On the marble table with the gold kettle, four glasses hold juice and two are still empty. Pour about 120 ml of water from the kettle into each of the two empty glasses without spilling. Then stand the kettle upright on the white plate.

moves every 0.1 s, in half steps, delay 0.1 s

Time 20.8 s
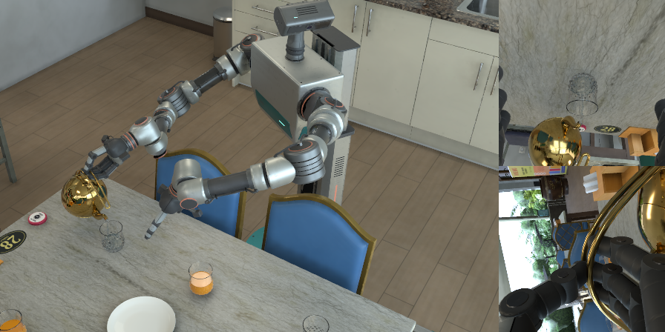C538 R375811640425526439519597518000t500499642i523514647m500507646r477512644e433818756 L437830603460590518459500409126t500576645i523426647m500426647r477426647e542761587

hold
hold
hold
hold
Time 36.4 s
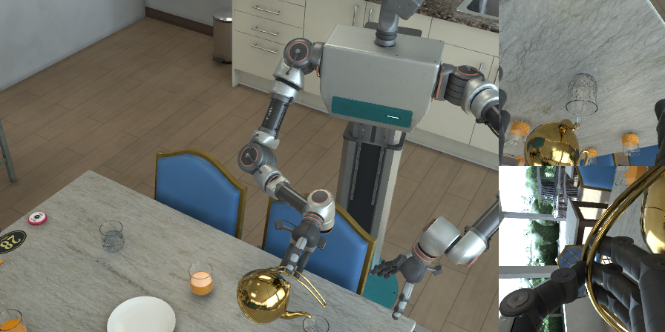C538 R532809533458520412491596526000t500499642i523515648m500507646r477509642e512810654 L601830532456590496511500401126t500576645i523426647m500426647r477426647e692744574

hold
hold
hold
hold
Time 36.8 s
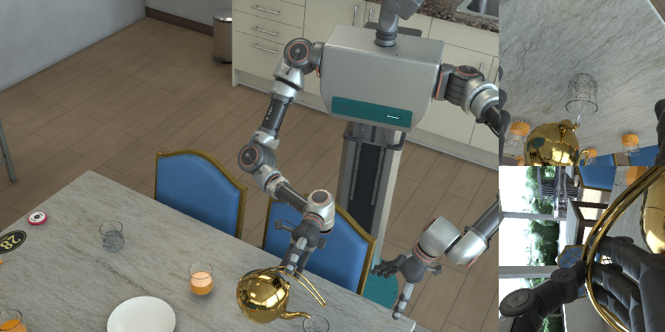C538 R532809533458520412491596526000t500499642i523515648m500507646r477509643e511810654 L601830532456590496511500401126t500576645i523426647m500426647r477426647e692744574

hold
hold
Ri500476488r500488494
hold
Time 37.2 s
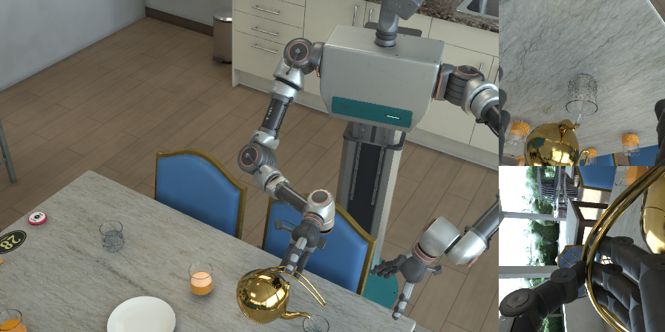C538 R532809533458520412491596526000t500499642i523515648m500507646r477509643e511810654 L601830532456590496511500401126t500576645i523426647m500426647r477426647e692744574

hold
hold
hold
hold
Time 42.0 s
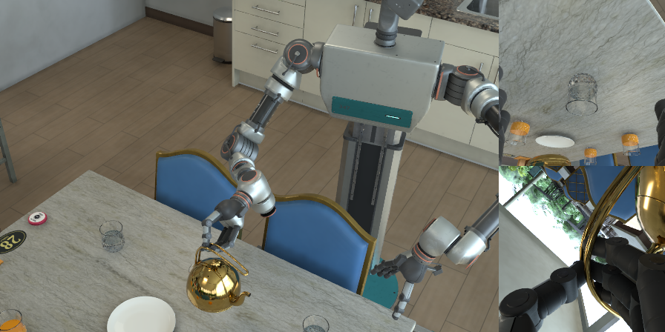C538 R474796543444518419558578477000t500499642i523510646m500507646r477514645e497812670 L601830532456590496511500401126t500576645i523426647m500426647r477426647e692744574

R401502508494530493500
R402500506494530493500
R402500506493530495500
R408506506493528495500
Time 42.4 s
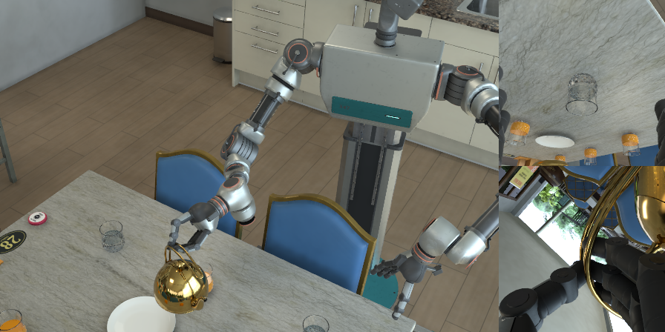C538 R451798544428517433554575461000t500499642i523510646m500507646r477514645e497809665 L601830532456590496511500401126t500576645i523426647m500426647r477426647e692744574

R418516508493524495500
R438532507495518496500i500484492r500482491
R457548507497514497500
R467556507496512499500
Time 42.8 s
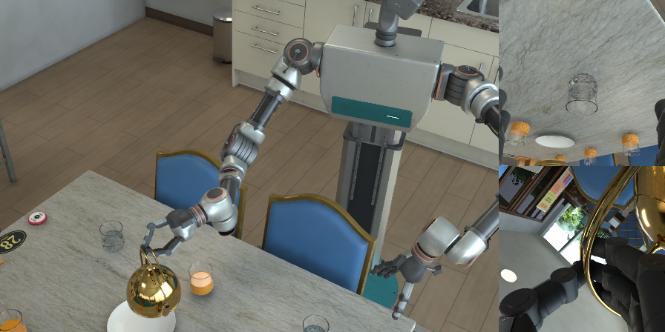C538 R434804546418517445548572451000t500499642i523510646m500507646r477514645e497805660 L601830532457590496511500401126t500576645i523426647m500426647r477426647e692744574

R472560507496510499500
R474558505496508499500
R476554506496508499500i500485493r500481491
R481540506499506497500
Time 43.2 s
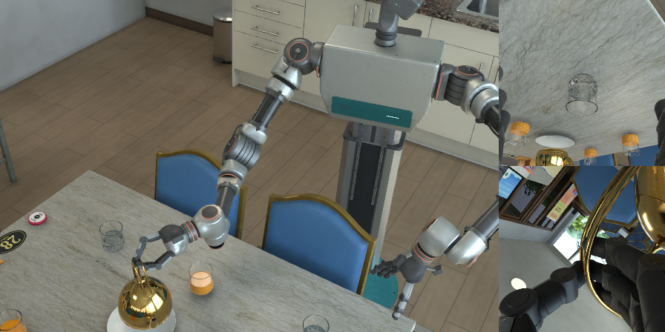C538 R427817547414516451544571446000t500499642i523510646m500507646r477514645e499804657 L601830532457590496511500401126t500576645i523426647m500426647r477426647e692744574

R490524505499504497500
R497506503
hold
hold
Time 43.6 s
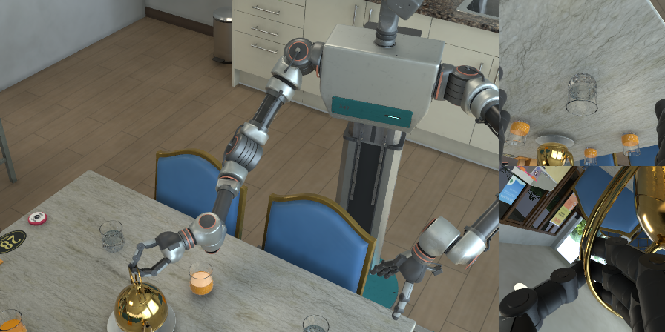C538 R425823547413517453543571445000t500499642i523510646m500507646r477514645e500802654 L601830532457590496511500401126t500576645i523426647m500426647r477426647e692744574

hold
R502502501496500499500
R502510501
R502520501494500500500
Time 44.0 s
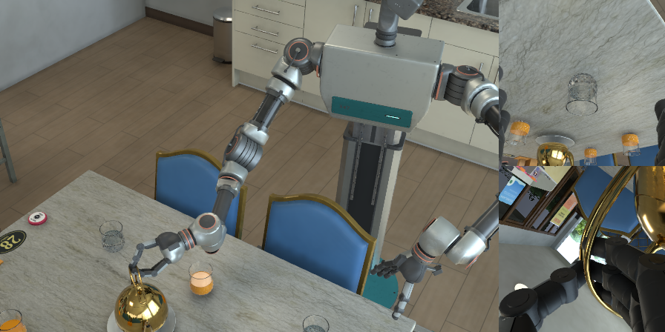C538 R425824547413517453544571444000t500499642i523510646m500507646r477514645e500802654 L601830532456590496511500401126t500576645i523426647m500426647r477426647e692744574

R501526503492500499500
R501526503i500487494r500480490
R501522503496500499500
R502514501
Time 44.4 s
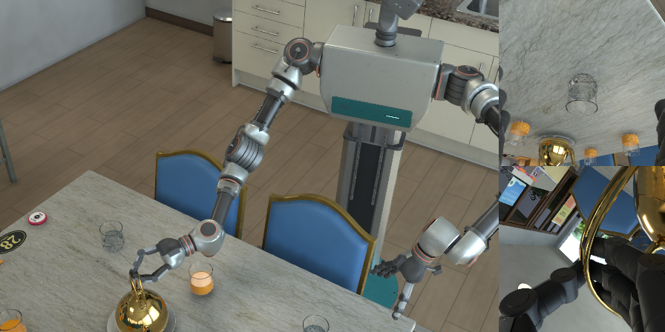C538 R425829548413516453544569442000t500499642i523510646m500507646r477514645e501802653 L601830532457590496511500401126t500576645i523426647m500426647r477426647e692744574

R502506501
R501504503
hold
hold
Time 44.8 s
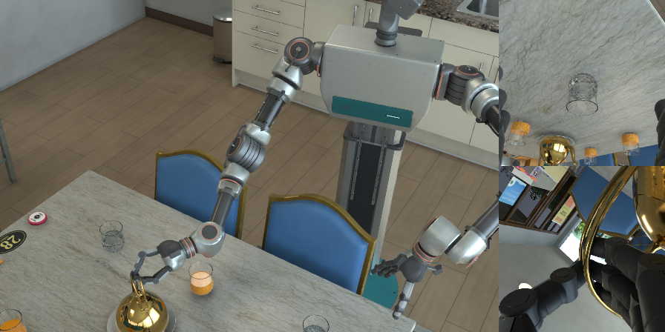C538 R425831548413515453544569442000t500499642i523509646m500507646r477514645e502802652 L601830532456590496511500401126t500576645i523426647m500426647r477426647e692744574

R500500500500500500500
hold
hold
hold
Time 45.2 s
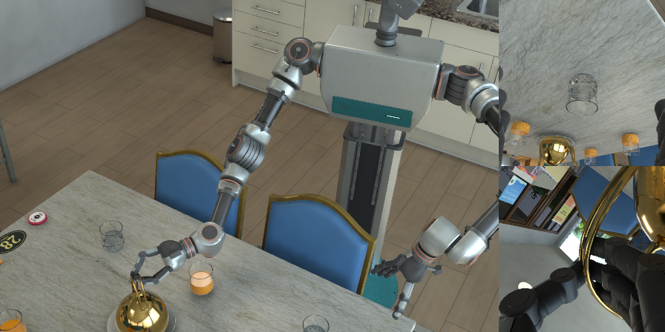C538 R425831548413515453543569442000t500499642i523510646m500507646r477514644e502802652 L601830532456590496511500401126t500576645i523426647m500426647r477426647e692744574

R498500499t500518489i500489495m500481489r500483492
Rt500508496i500495498m500492496r500493497
Rt500499500i500501500m500501500r500500501
Rt500497500m500503500r500501500
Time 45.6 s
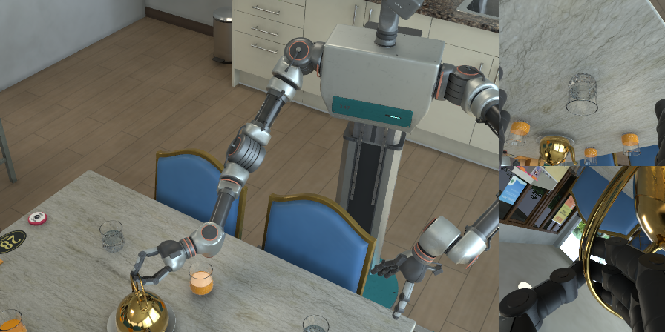C538 R425831548413515453543569442000t500498642i523510646m500507646r477514645e502802652 L601830532456590496511500401126t500576645i523426647m500426647r477426647e692744574

Rt500496500i500502500m500504501r500501500
Rt500495499i500503500m500506501r500502499
R500500500t500492500i500505500m500508501r500504500
Rt500481501i500512500m500512500r500513500
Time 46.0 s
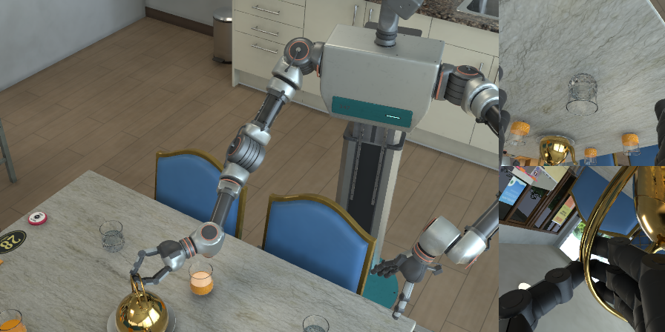C538 R425831548413515453544569442000t500495642i523512646m500511647r477517645e502802652 L601830532456590496511500401126t500576645i523426647m500426647r477426647e692744574

Rt500478502i500516500m500515500r500519501
Rt500477502i500518500m500517500r500520501
Rt500478501i500518500m500518500r500519501
Rt500481501i500516501m500516500r500516501
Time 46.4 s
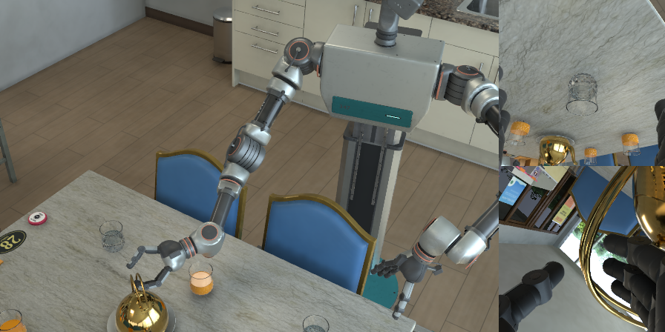C538 R425831548413515453544569442039t500472644i523530646m500529647r477536646e502802652 L601830532456590496511500401126t500576645i523426647m500426647r477426647e692744574

Ri500509500r500509500
Ri500504500r500503500
Rt500497500r500498500
Rt500499500r500497500
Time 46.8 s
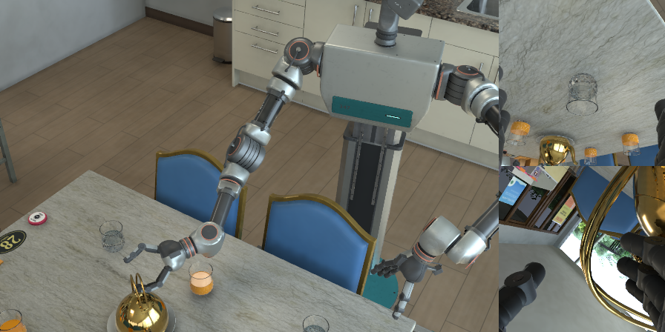C538 R425831548413515453544569442063t500458645i523541647m500539647r477548647e502802652 L601830532456590496511500401126t500576645i523426647m500426647r477426647e692744574

R498502499499500497500m500504499r500496500
R504500501r500495500
R511500506m500505499
R522498510m500505500
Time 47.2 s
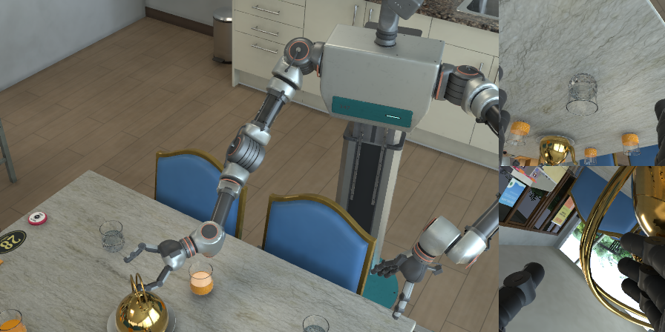C538 R426831548413516453544568442065t500457645i523541646m500540646r477543647e502802652 L601830532456590496511500401126t500576645i523426647m500426647r477426647e692744574

R532494516m500502500
R539490521m500499501
R540488524
R538474523501500496500
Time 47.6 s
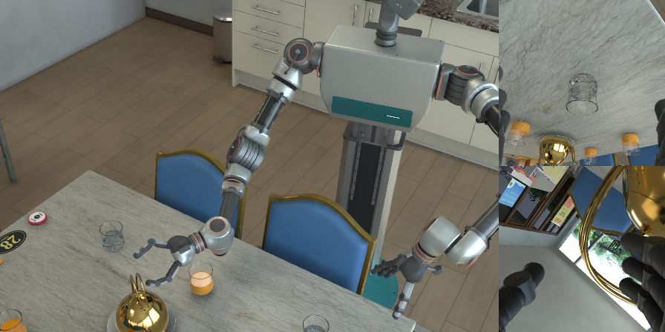C538 R433830552414516452545568442068t500457645i523541646m500543646r477541647e502808659 L601830532456590496511500401126t500576645i523426647m500426647r477426647e692744574

R535458520505500493500m500499500
R534440517506500489500
R532428516507502486500
R529426515508502484500
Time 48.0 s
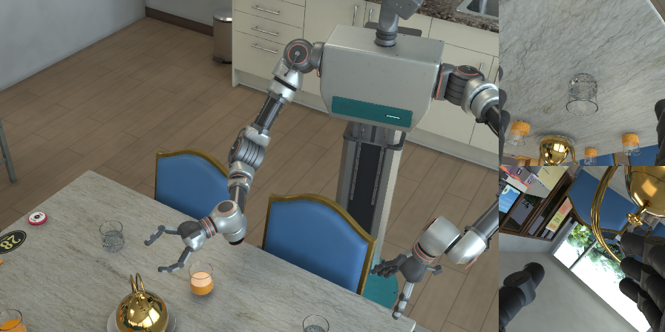C538 R441819556415524453550567444067t500457645i523541646m500542647r477541647e502813666 L601830532456590496511500401126t500576645i523426647m500426647r477426647e692744574

R527430514507500486500
R520444510506500489500
R512464507505502493500
R507480503503502497500
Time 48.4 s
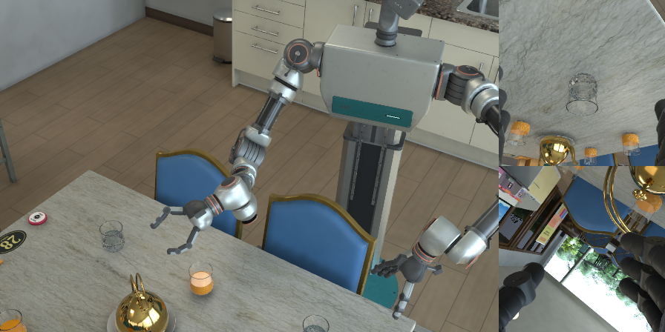C538 R446806559418534454556565448067t500457645i523541646m500542647r477541647e503813665 L601830532456590496511500401126t500576645i523426647m500426647r477426647e692744574

R503494499501500498500
hold
hold
hold
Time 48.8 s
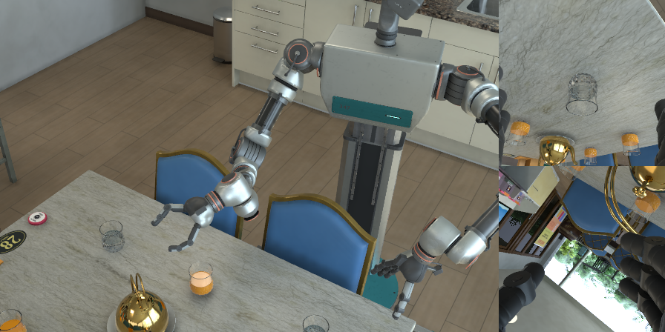C538 R447805559418536455557564449067t500457645i523541646m500542647r477541647e503813664 L601830532456590496511500401126t500576645i523426647m500426647r477426647e692744574

hold
hold
R498502499
hold
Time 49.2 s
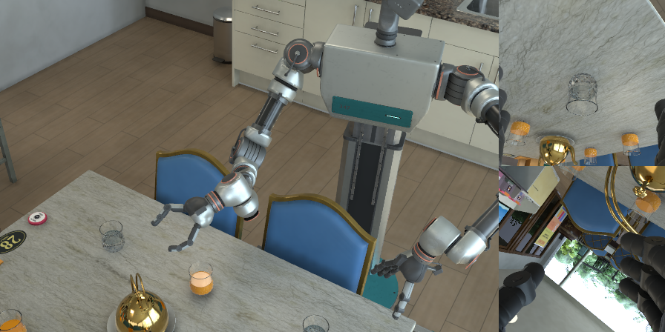C538 R447805559418536455557564448067t500457645i523541646m500542647r477541647e503813664 L601830532456590496511500401126t500576645i523426647m500426647r477426647e692744574

hold
hold
hold
hold
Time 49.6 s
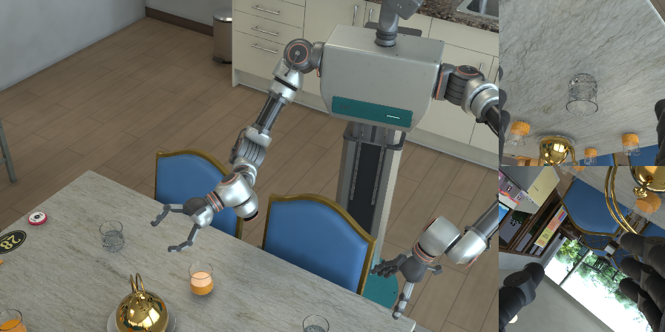C538 R446805559418536455557564448067t500457645i523541646m500542647r477541647e503813664 L601830532456590496511500401126t500576645i523426647m500426647r477426647e692744574

hold
hold
hold
hold
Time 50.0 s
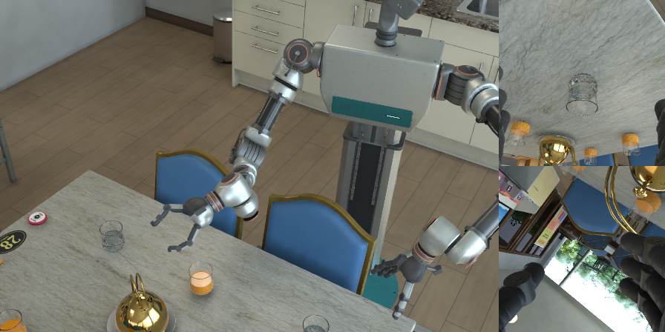C538 R446805559418536455557564448067t500457645i523541646m500542647r477541647e503813664 L601830532456590496511500401126t500576645i523426647m500426647r477426647e692744574

hold
hold
hold
hold
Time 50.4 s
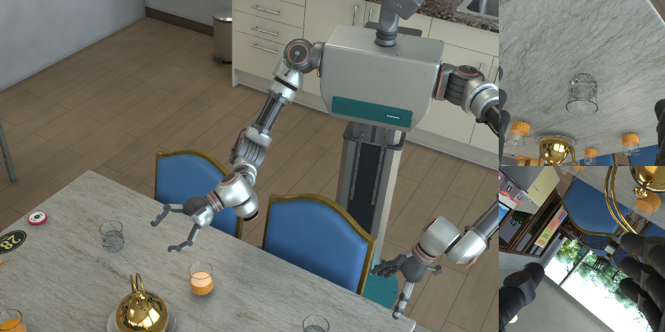C538 R446805559418536455557564448067t500457645i523541646m500542647r477541647e503813664 L601830532456590496511500401126t500576645i523426647m500426647r477426647e692744574

hold
hold
hold
hold
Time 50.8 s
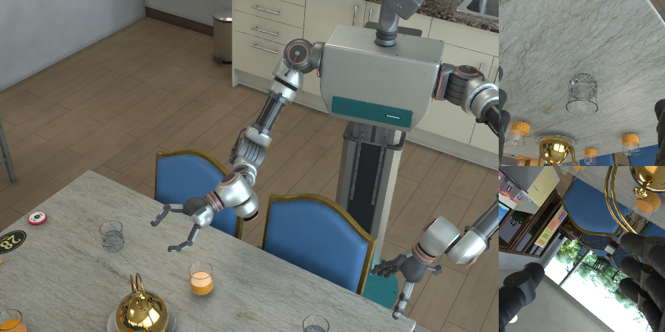C538 R446805559418536455557564448067t500457645i523541646m500542647r477541647e503813664 L601830532456590496511500401126t500576645i523426647m500426647r477426647e692744574

done
